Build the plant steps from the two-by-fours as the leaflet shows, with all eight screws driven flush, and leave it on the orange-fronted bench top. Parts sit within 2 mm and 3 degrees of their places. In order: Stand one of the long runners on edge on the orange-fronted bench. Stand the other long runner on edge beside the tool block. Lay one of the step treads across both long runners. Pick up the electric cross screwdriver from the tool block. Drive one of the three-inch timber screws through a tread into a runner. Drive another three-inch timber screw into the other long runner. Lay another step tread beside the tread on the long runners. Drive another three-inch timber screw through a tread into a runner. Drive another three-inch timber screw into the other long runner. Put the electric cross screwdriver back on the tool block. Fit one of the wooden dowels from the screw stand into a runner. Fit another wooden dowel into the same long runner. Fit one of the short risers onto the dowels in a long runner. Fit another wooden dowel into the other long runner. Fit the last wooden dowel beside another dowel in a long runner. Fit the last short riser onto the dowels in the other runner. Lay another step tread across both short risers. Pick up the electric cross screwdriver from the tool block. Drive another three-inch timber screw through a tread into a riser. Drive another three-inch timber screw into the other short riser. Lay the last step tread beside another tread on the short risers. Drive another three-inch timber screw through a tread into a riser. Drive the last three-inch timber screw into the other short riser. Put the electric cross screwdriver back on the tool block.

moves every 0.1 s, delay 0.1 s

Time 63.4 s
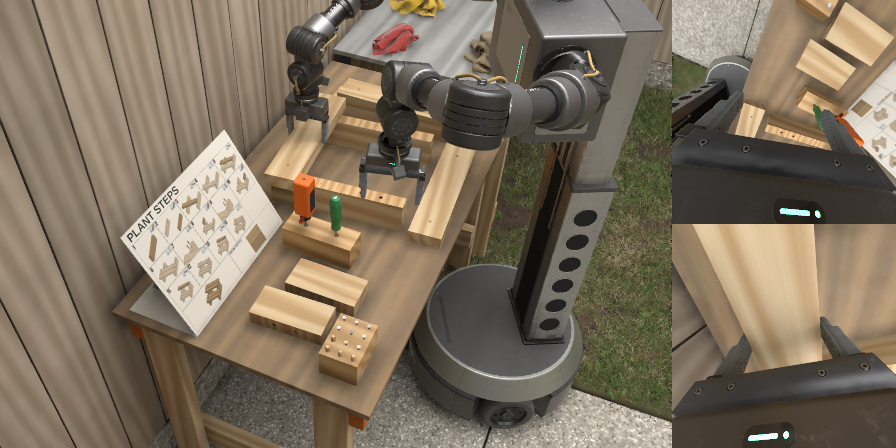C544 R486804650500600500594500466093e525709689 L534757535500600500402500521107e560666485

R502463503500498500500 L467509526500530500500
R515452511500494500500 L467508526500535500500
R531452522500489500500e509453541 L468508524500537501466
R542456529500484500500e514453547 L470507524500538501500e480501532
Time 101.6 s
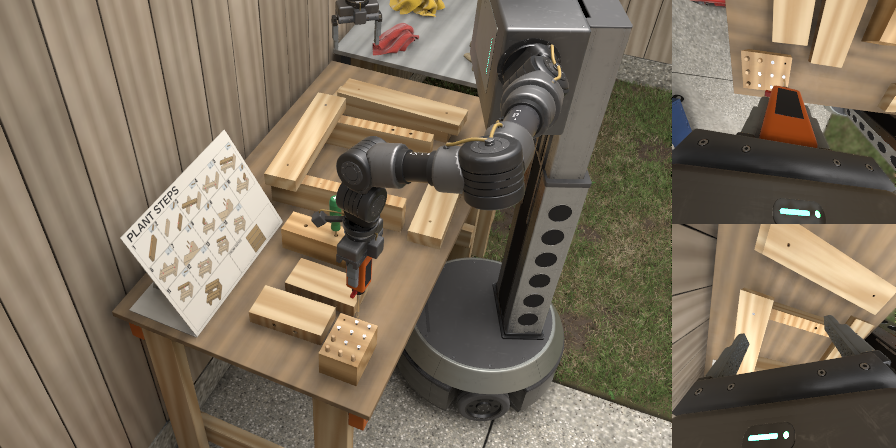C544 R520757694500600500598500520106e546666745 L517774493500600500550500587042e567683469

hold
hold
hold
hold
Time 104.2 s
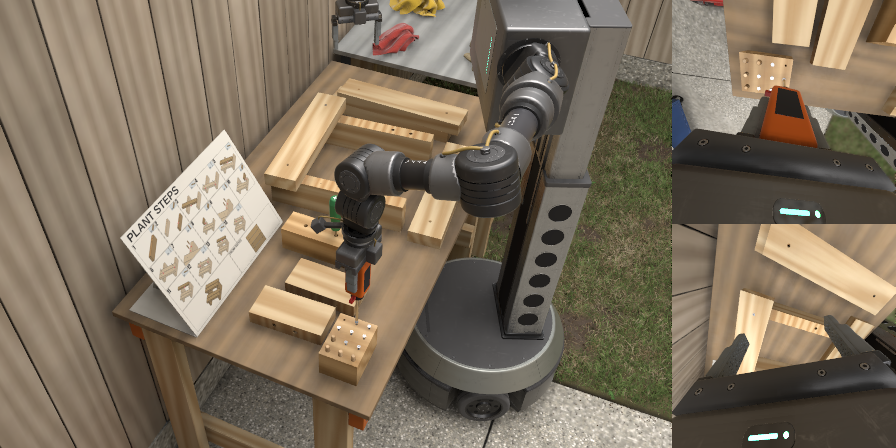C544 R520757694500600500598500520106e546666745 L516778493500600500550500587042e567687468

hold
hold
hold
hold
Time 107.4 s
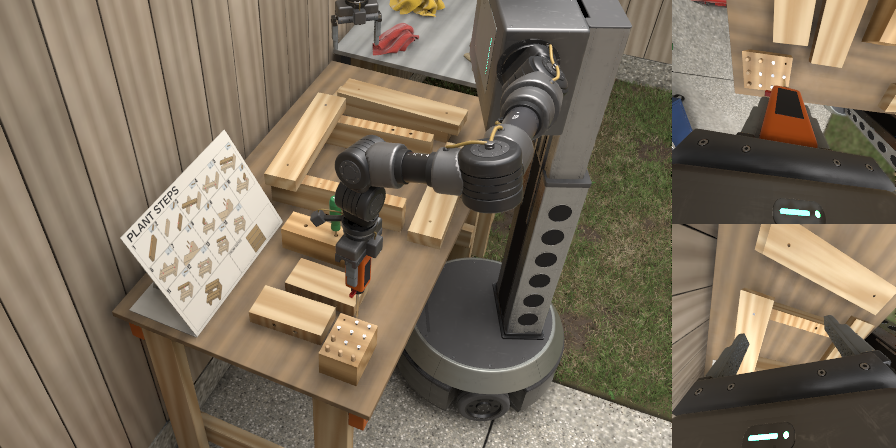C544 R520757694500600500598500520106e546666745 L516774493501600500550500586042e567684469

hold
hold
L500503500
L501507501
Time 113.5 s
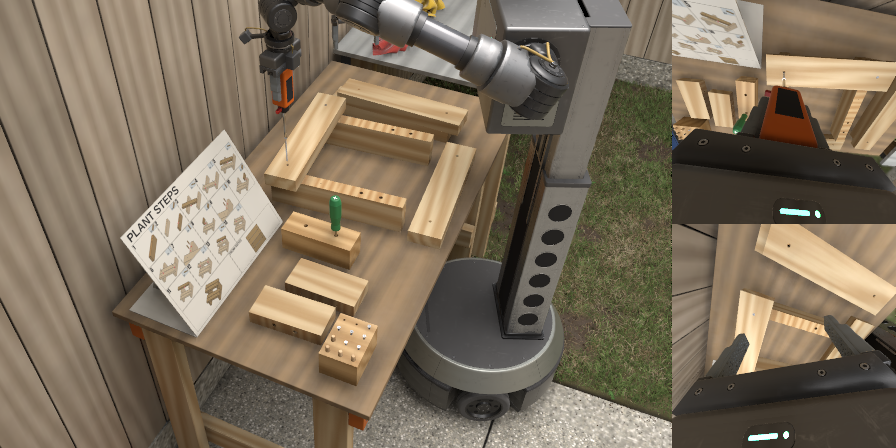C544 R520757694500600500598500520106e546666745 L473745616500600500550500587042e520665575

L501523500
L501523500
L501520501
L501516501
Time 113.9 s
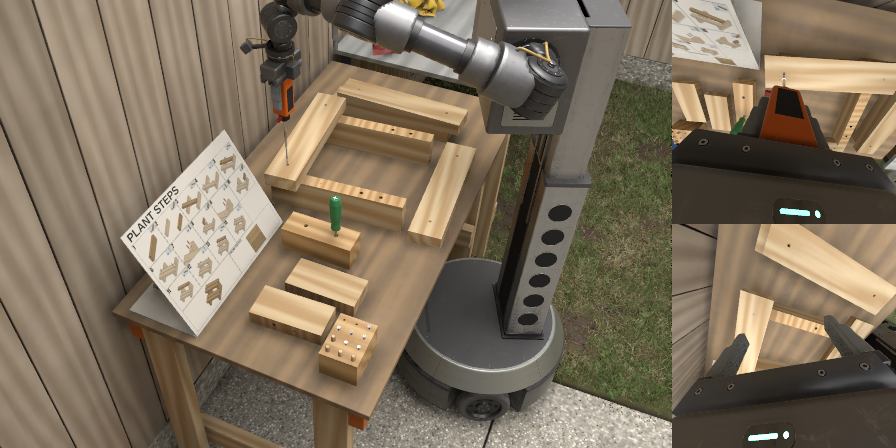C544 R520757694500600500598500520106e546666745 L473753616500600500550500587042e518669574

L500510500
L501507499
L501503499
hold
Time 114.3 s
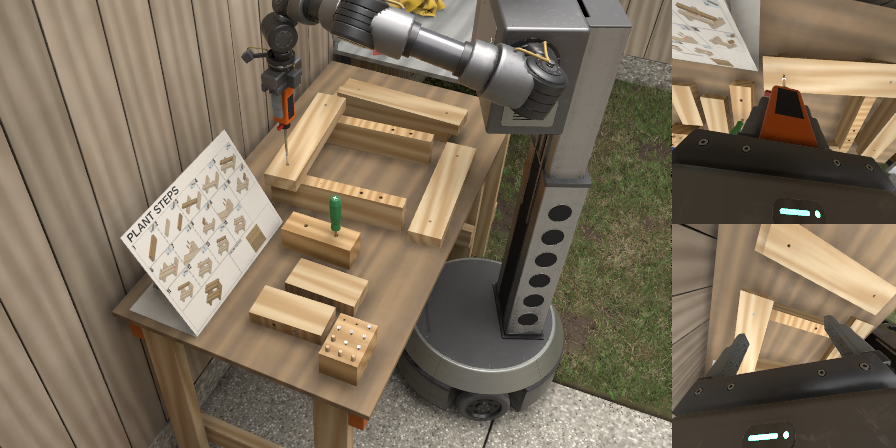C544 R520757694500600500598500520106e546666745 L473758616500600500550500587042e517672574

hold
hold
L500503500
L500506500
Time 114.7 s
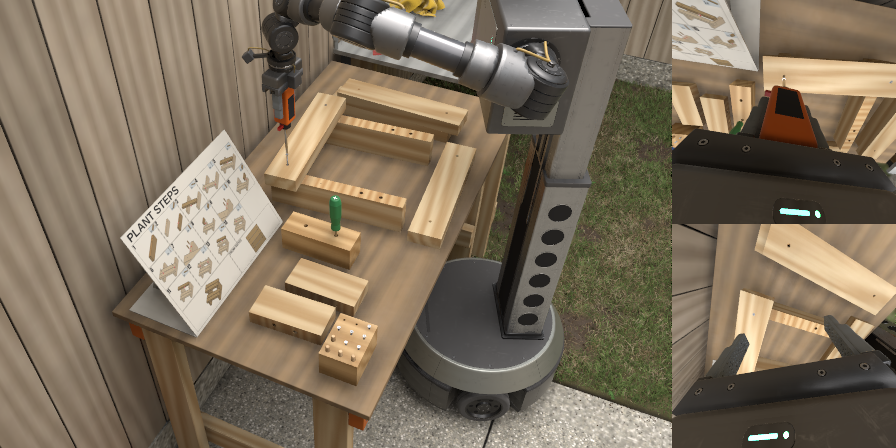C544 R520757694500600500598500520106e546666745 L473758616500600500550500587042e517672574

L500509500
L500511500
L500514500
L499517499
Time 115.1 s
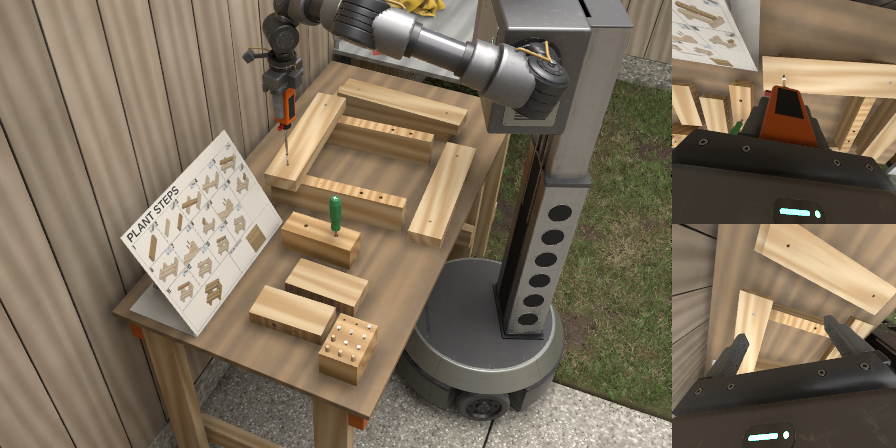C544 R521757694500600500598500520106e546666745 L474758616499600500550500587042e517673574

L499518499
L499519499
L499519499
L499519499
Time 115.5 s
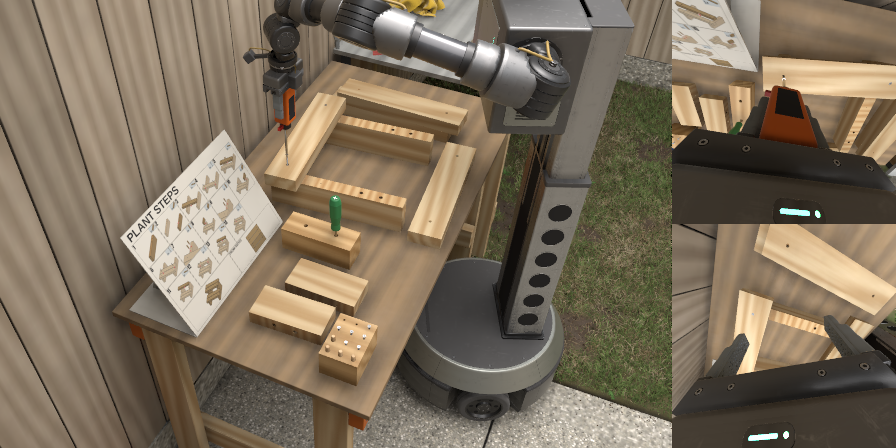C544 R521757694500600500598500520106e545666745 L474758616499600500549501587042e517673574

L499520500
hold
L499520500
hold
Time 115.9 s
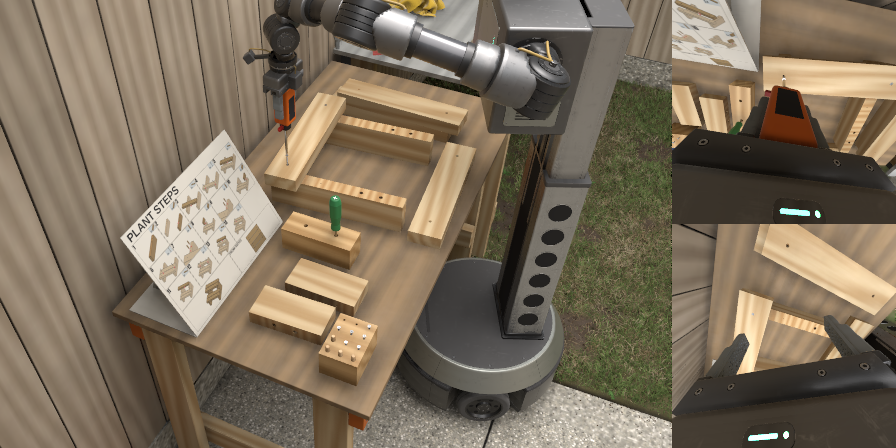C544 R521757694500600500598500520106e545666745 L474759616499600500549501587042e517674574

L499520500
hold
L499520500
L499520500
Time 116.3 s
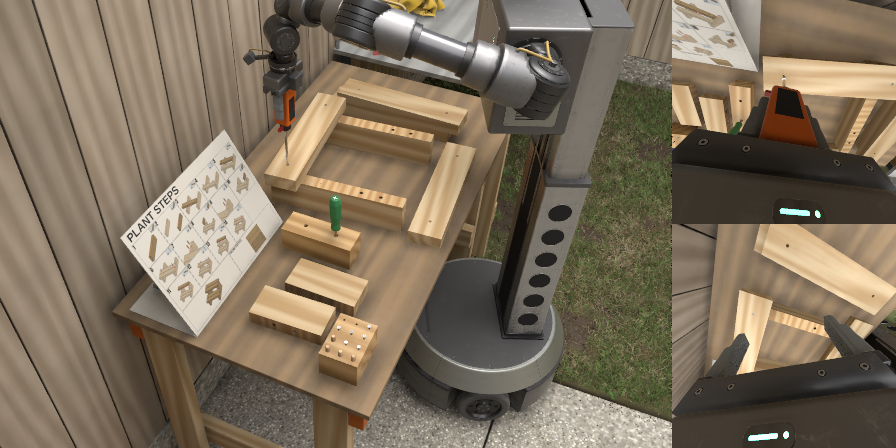C544 R521757694500600500598500520106e545666745 L474759616499600500549501587042e517674574

L499520500
L499520500
L499520500
L499520500
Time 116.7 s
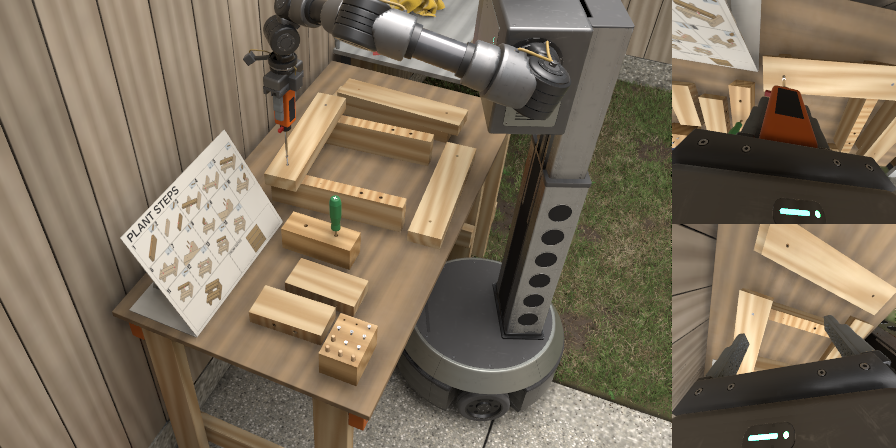C544 R521756694500600500598500520106e546666745 L474759616499600500549501587042e517674574

L499520500
L499520500
L499520500
L499521500
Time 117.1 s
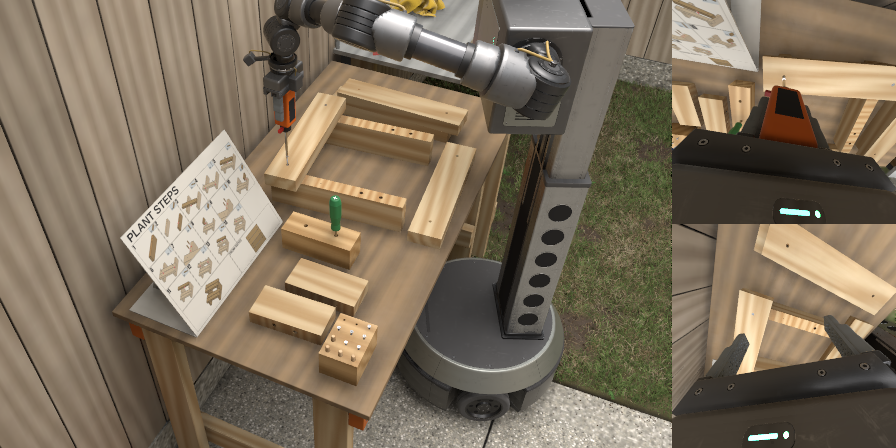C544 R521756694500600500598500520106e546666745 L474760616499600500549501587042e517674574

hold
hold
hold
L499520500
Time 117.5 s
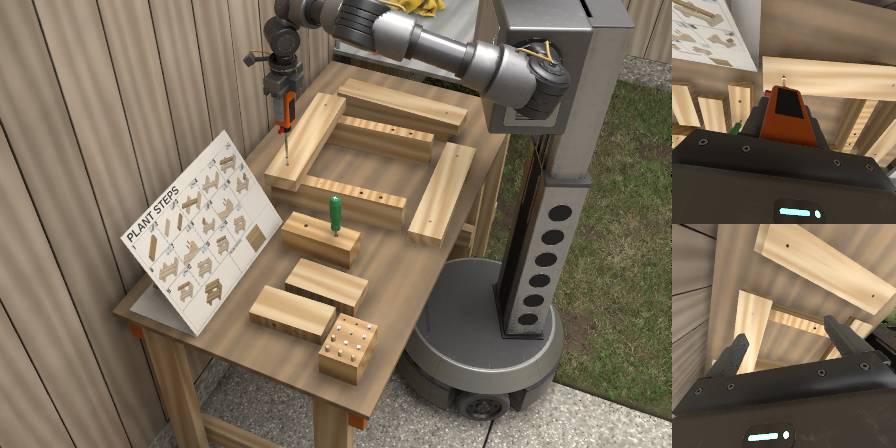C544 R521756694500600500598500520106e546666745 L474760616499600500549501587042e517675574

L499520500
L499520500
L499520500
L499520500
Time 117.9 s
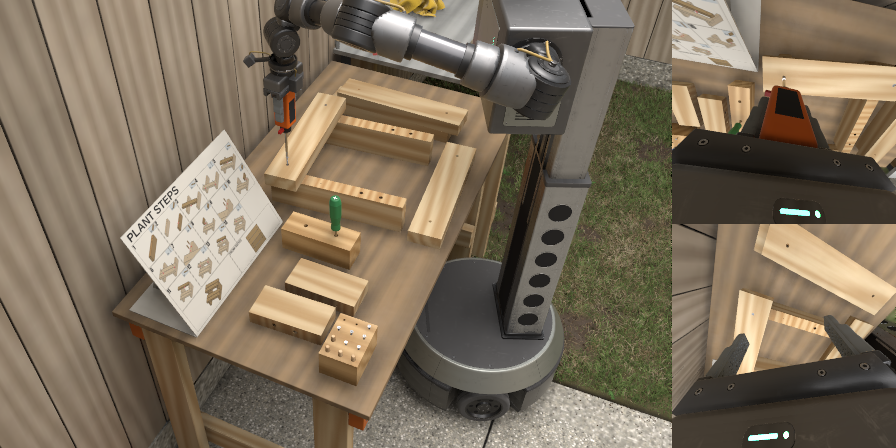C544 R521756694500600500598500520106e546666745 L474761616499600500549501587042e517675574

L499520500
L499520500
L499520500
L499520500
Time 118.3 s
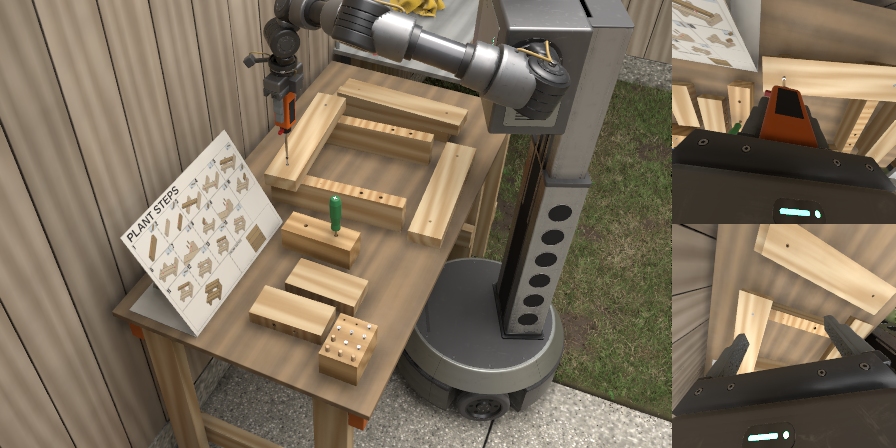C544 R521756694500600500598500520106e546666745 L474761616499600500549501587042e516675574

L499520500
L499521500
hold
hold
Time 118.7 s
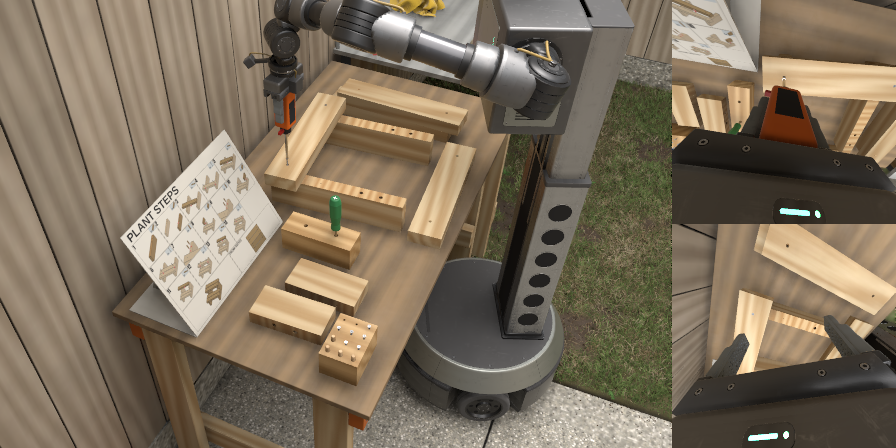C544 R521756694500600500598500520106e546666745 L474761616499600500548501587042e516675574

hold
L499520500
L499521500
hold
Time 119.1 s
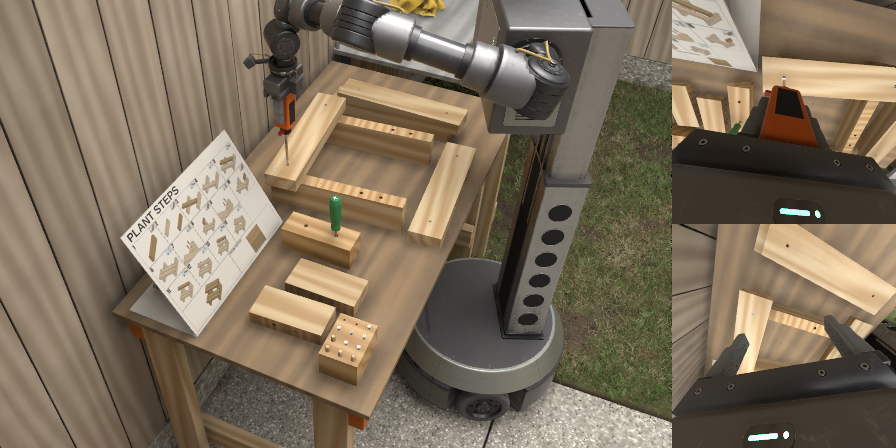C544 R521756694500600500598500520106e546666745 L474762616499600500548501587042e516676574

hold
hold
L499520500
L499521500
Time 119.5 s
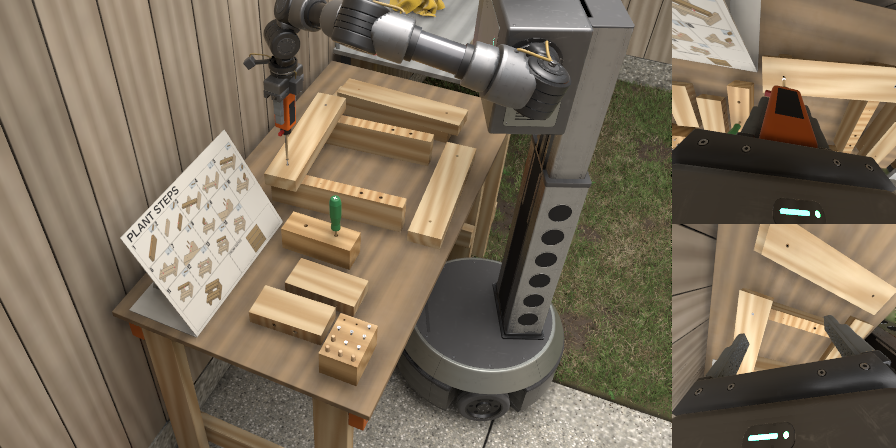C544 R521756694500600500598500520106e546666745 L474762616499600500548501588042e516676574

hold
hold
hold
L499521500
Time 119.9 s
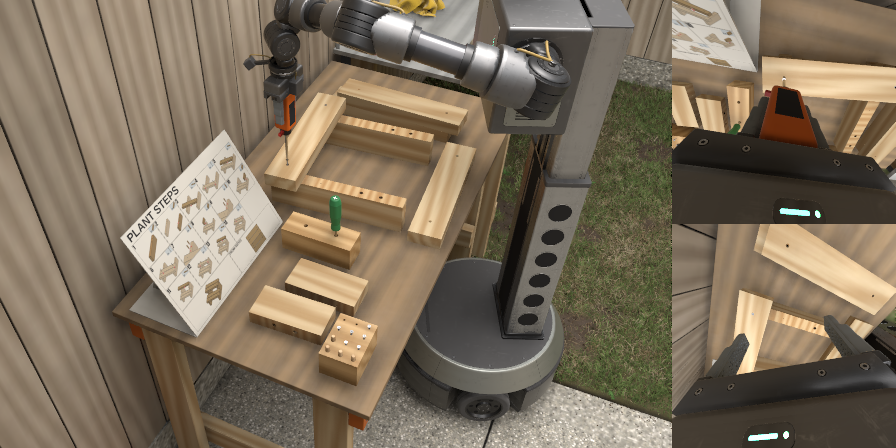C544 R521756694500600500598500520106e546666745 L474762616499600500548501588042e516676574

hold
L499521500
hold
L499521500
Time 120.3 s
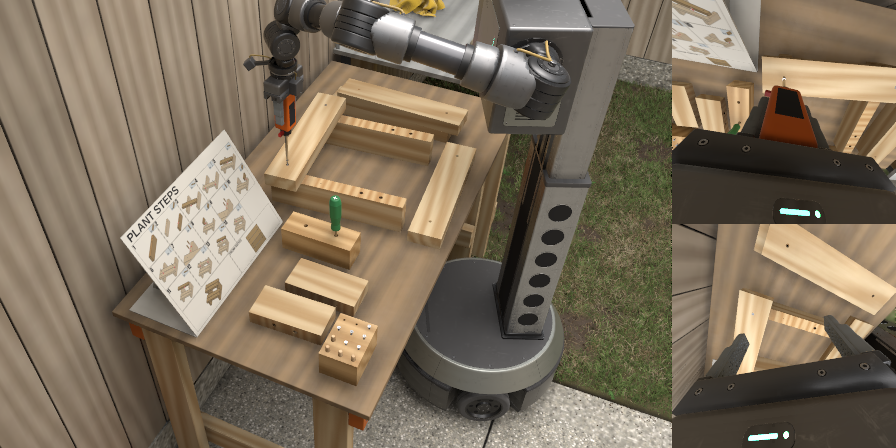C544 R521756694500600500598500520106e546666745 L474763616499600500548501588042e516676574

hold
L499521500
hold
hold
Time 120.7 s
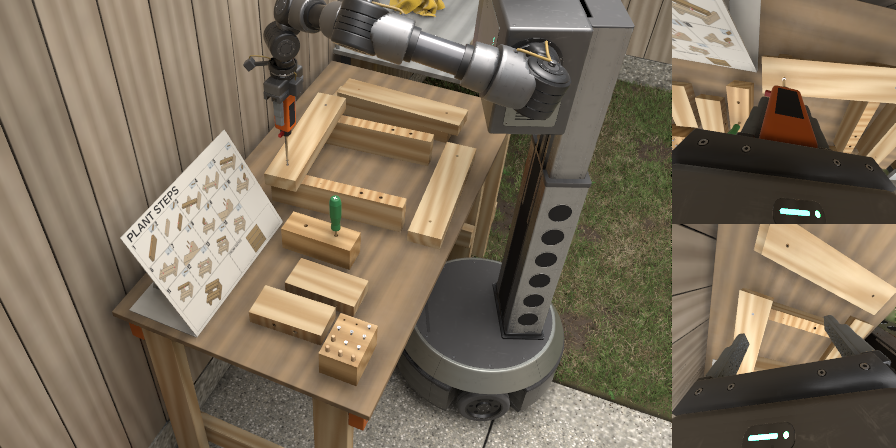C544 R521756694500600500598500520106e546666745 L474763616499600500548501588042e516677574

L499521500
hold
L499521500
hold
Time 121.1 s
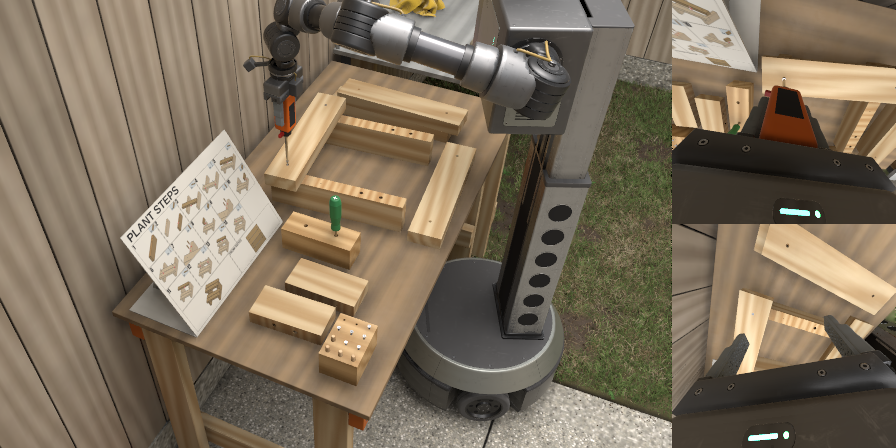C544 R521756694500600500598500520106e546666745 L474763616499600500548501588042e516677574

L499521500
hold
L499521500
hold
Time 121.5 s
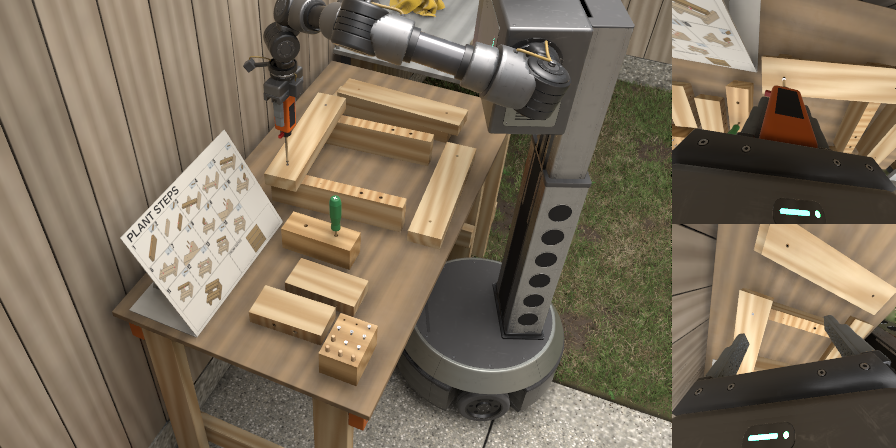C544 R521756694500600500598500520106e546666745 L474764616499600500548501588042e516677574

hold
L499521500
hold
hold
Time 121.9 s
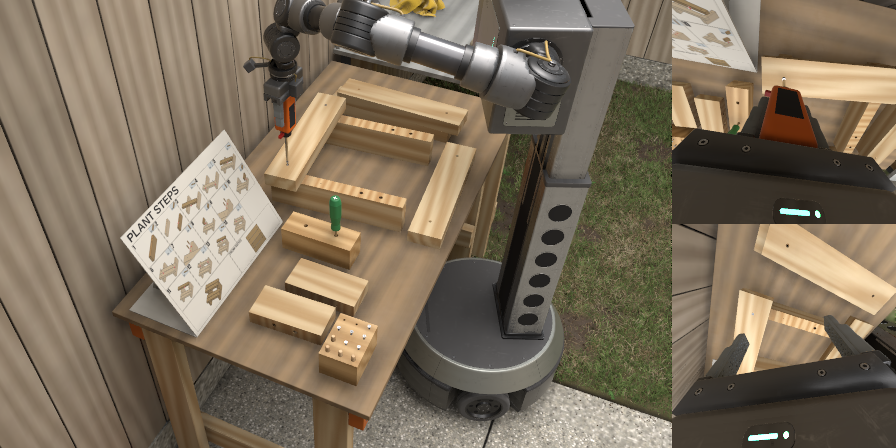C544 R521756694500600500598500520106e546666745 L474764616499600500548501588042e516677574

hold
hold
hold
hold
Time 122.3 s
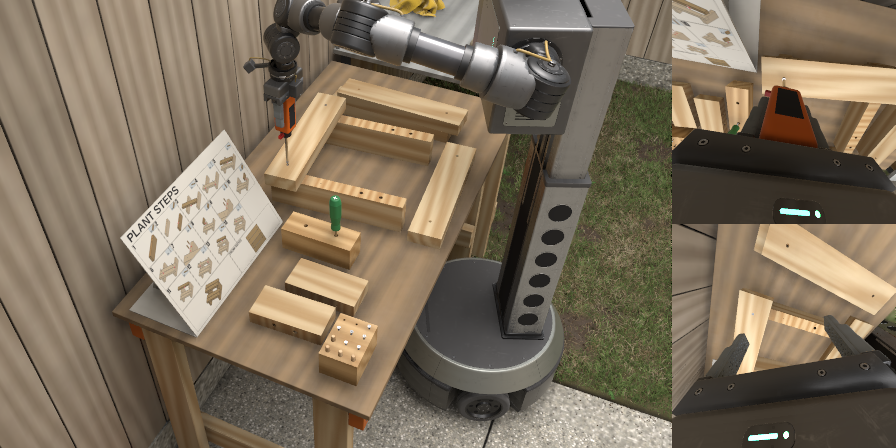C544 R521756694500600500598500520106e546666745 L473764616499600500548501588042e516677574

L499520500
hold
L499520500
L499520500
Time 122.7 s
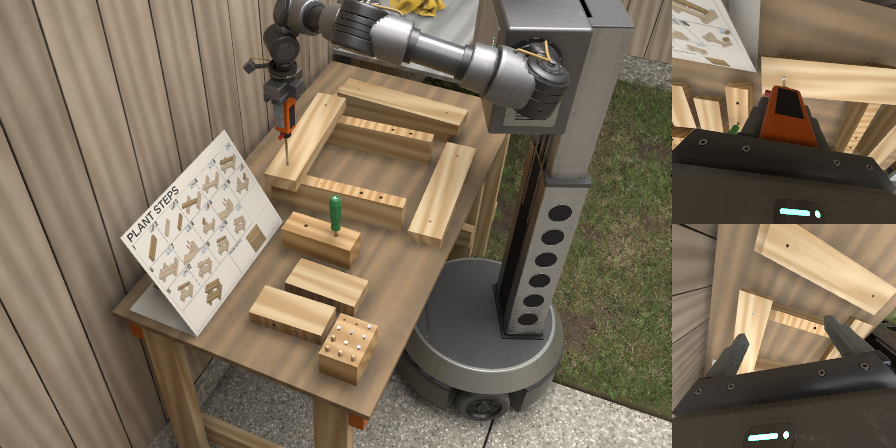C544 R521756694500600500598500520106e546666745 L473765616499600500548501588042e516678574

L499521500
hold
hold
hold
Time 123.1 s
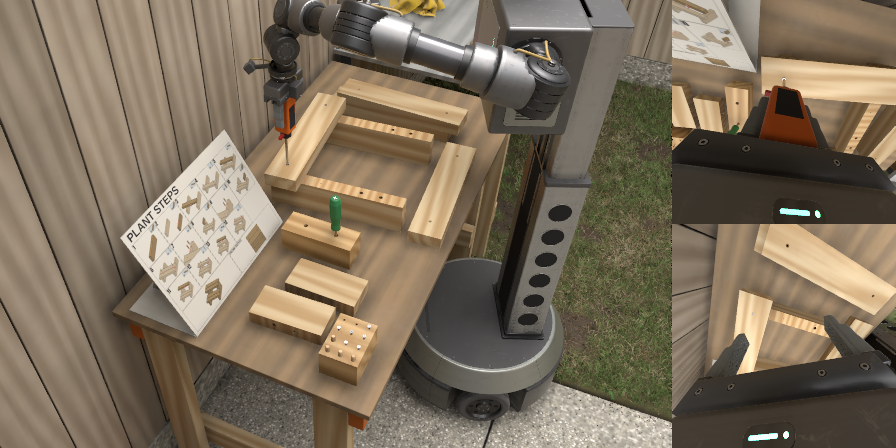C544 R521756694500600500598500520106e546666745 L473765616499600500547501588042e516678574

hold
L499520500
hold
L500521500
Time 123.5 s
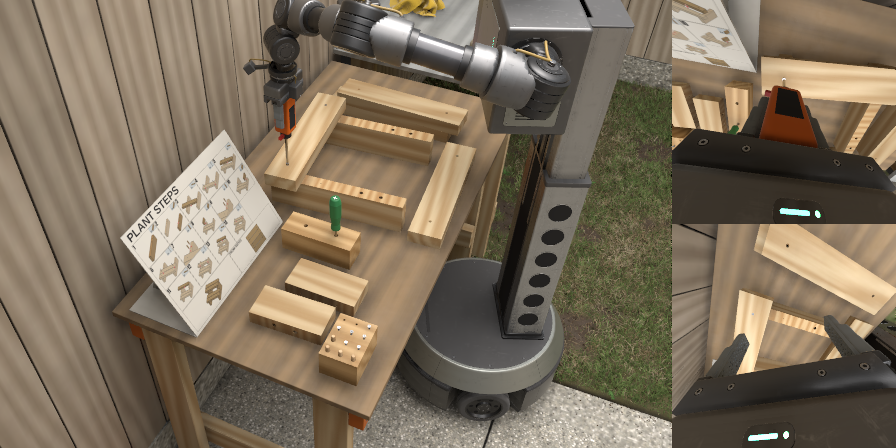C544 R521756694500600500598500520106e546666745 L473765616499600500547501588042e516678574

hold
hold
L499520500
L499520500
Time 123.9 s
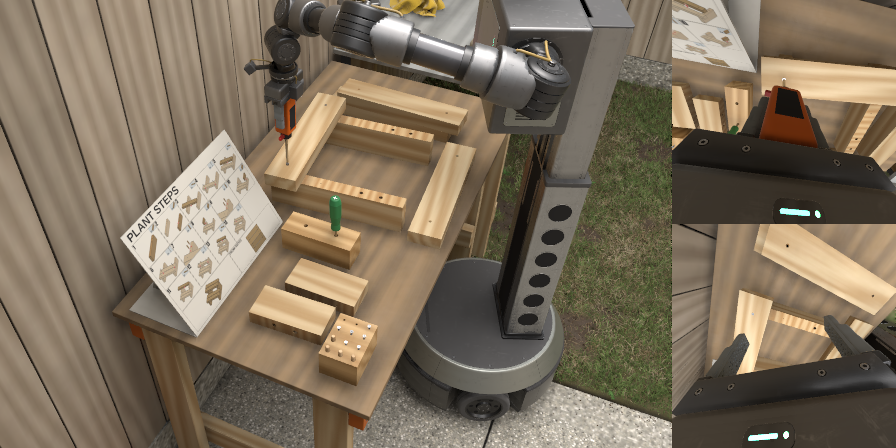C544 R521756694500600500598500520106e546666745 L474766616499600500547501588042e516678574

L499521500
hold
hold
hold
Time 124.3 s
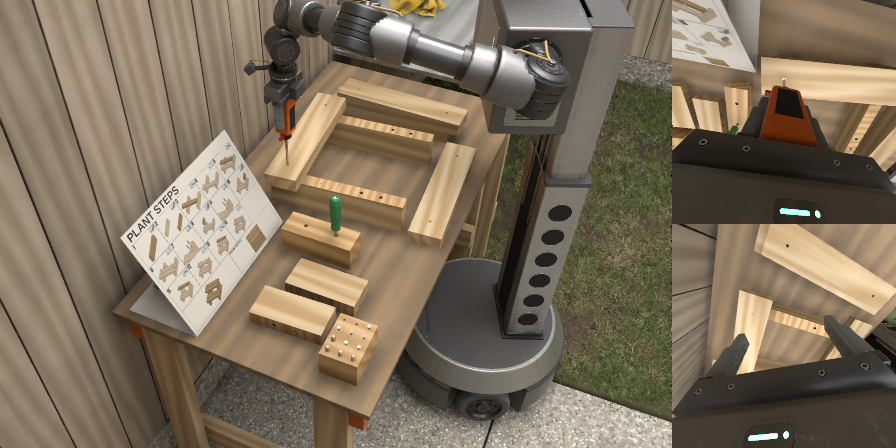C544 R521756694500600500598500520106e546666745 L474766616499600500547501588042e516679574

L499521500
hold
hold
hold
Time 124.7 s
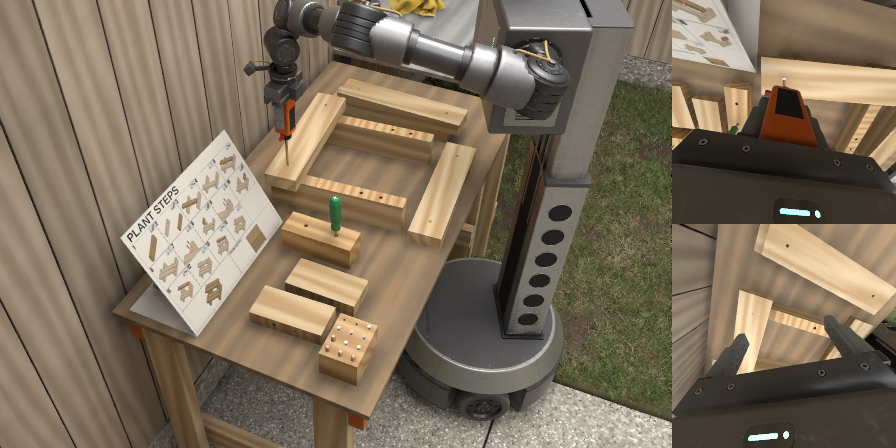C544 R521756694500600500598500520106e546666745 L473766616499600500547501588042e516679574

L499521500
hold
hold
L499521500
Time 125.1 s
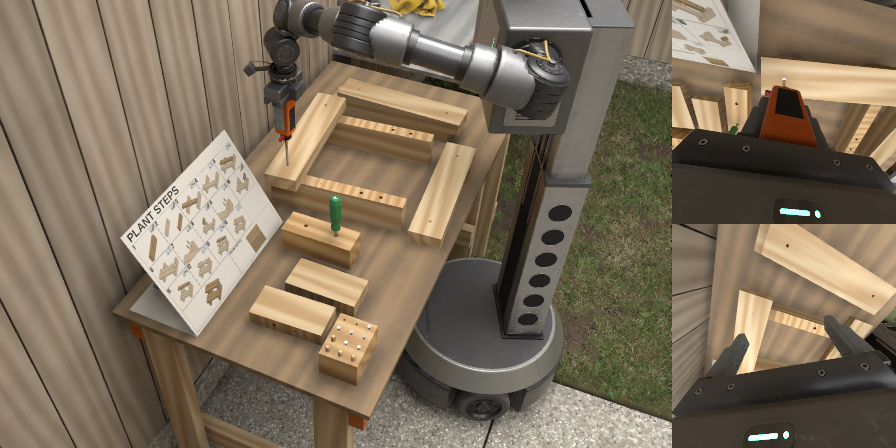C544 R521756694500600500598500520106e546666745 L473767616499600500547501588042e516679574

hold
hold
L500521500
hold
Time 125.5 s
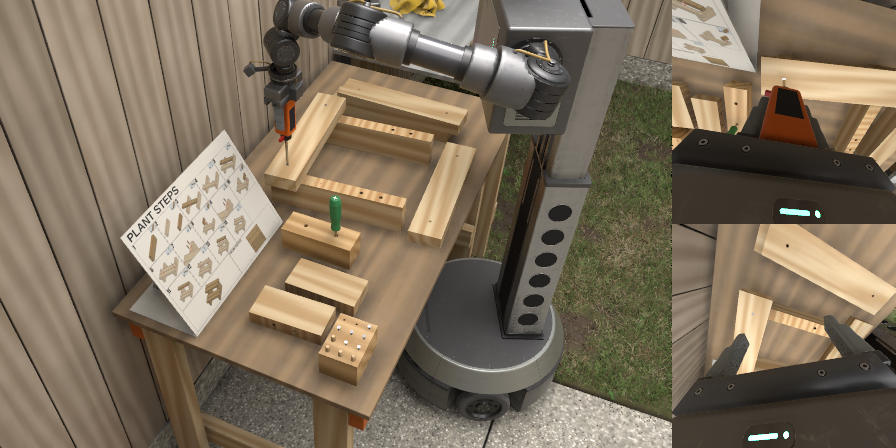C544 R521756694500600500598500520106e546666745 L473767616499600500546500589042e515679574

hold
L499521500
hold
L499522500
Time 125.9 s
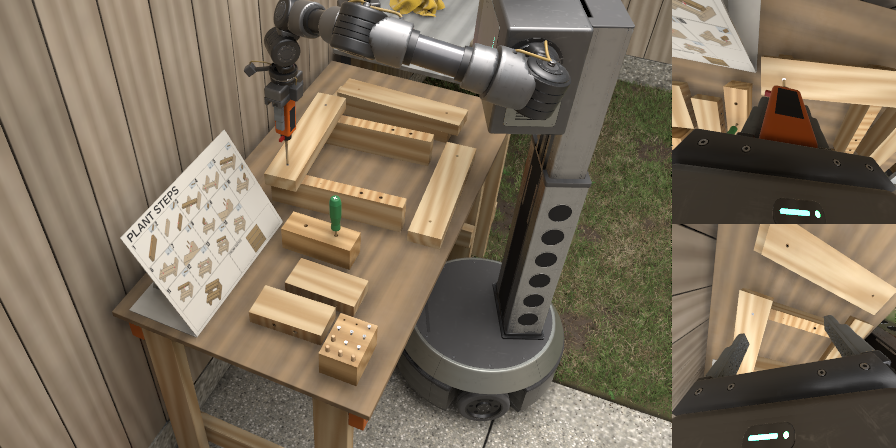C544 R521756694500600500598500520106e546666745 L474767616499600500546501589042e515679574

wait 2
L499507500
L499494500
L499482500
L500473500
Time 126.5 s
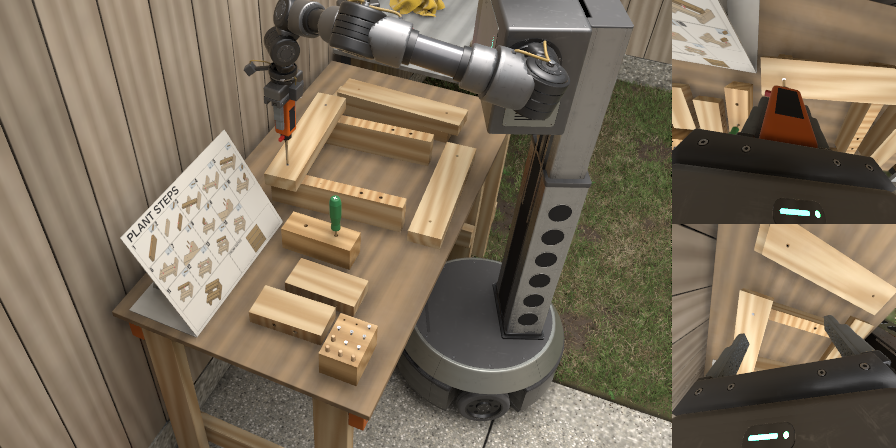C544 R520757694500600500598500520106e546666745 L473767616500600500549501587042e516678574

L502477500
hold
hold
hold
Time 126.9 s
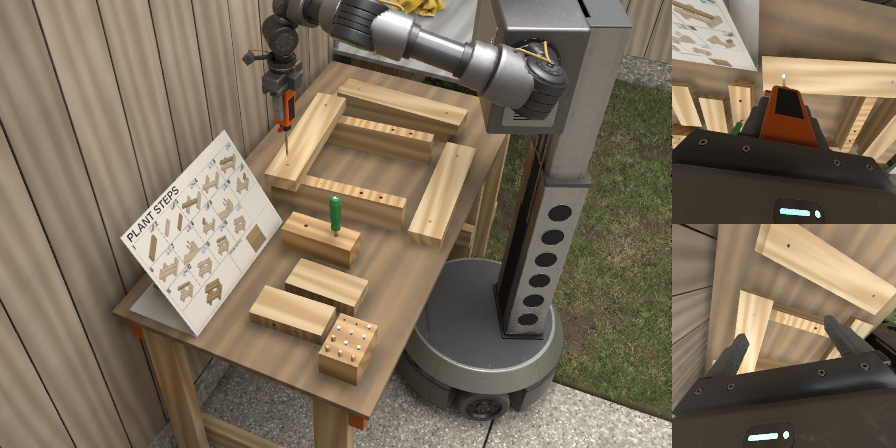C544 R521756694500600500598500520106e546666745 L474759616500600500550500586042e517674574

hold
hold
L502498500
L503498499
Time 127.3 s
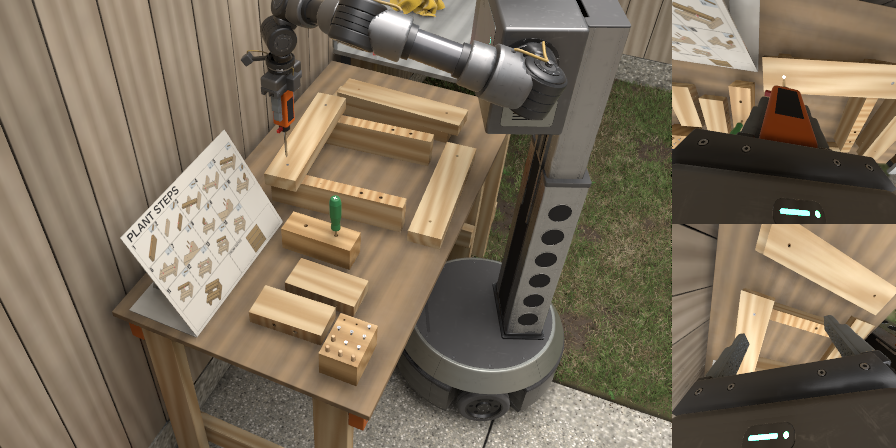C544 R520757694500600500598500520106e546666745 L473760616500600500550500587042e517674574

hold
hold
L500500500
hold
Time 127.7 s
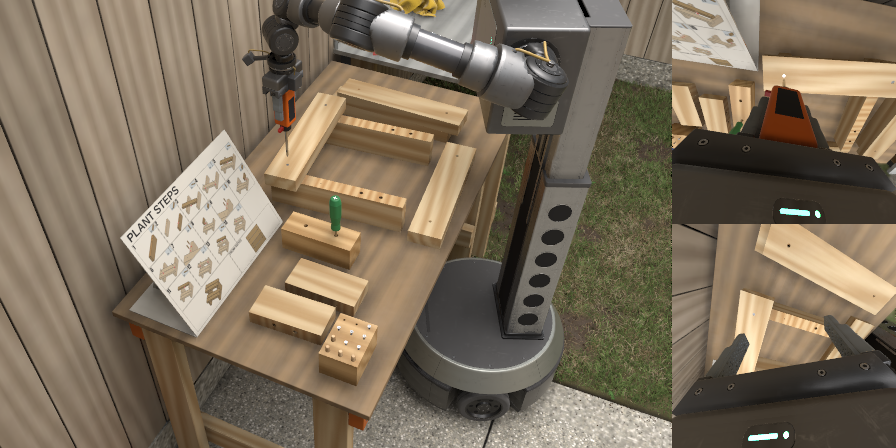C544 R520757694500600500598500520106e546666745 L473759616500600500550500587042e517673573

hold
B496500501
B484500505
B469500510
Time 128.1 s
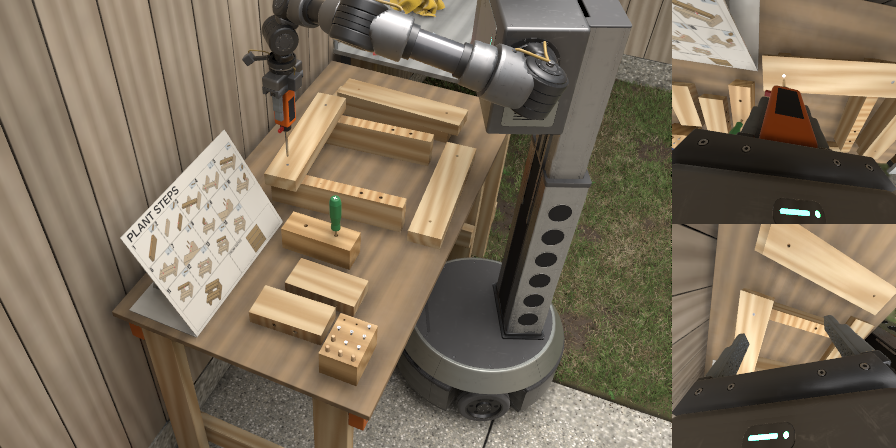C544 R520757694500600500598500520106e546666745 L474759616500600500550500587042e517673573

B455499515
B447499517
B446499517
B452499514
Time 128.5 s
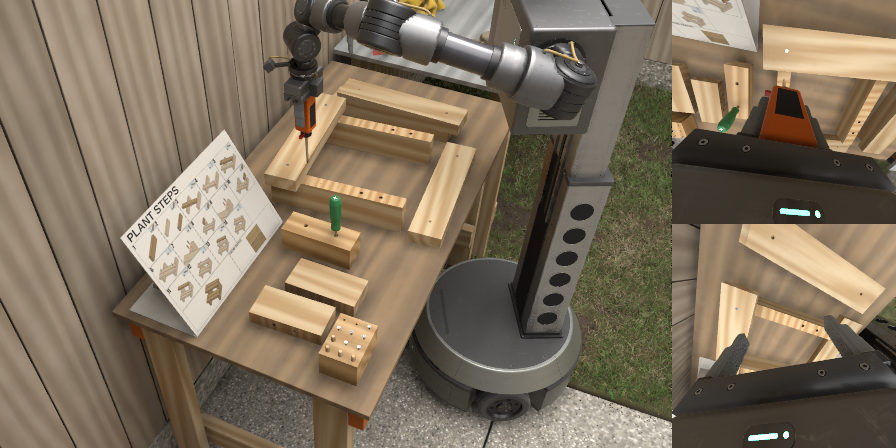C544 R534757689501600500597499524106e558666741 L490760609501600500546500589042e536673568

B463500511
B479500505
B494500497
B501500485
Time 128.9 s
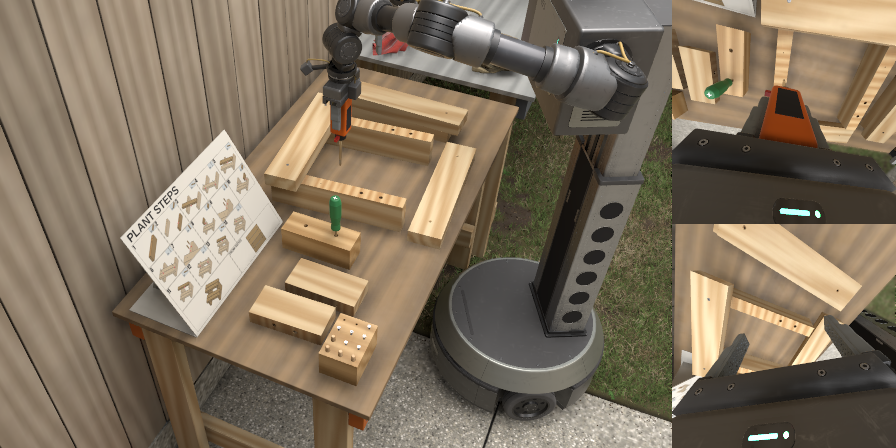C544 R550756686500600500596500527106e570666739 L509759605500600500544500590042e554674566

B501500472
L502498502 B500500470
B500500481
L502497500
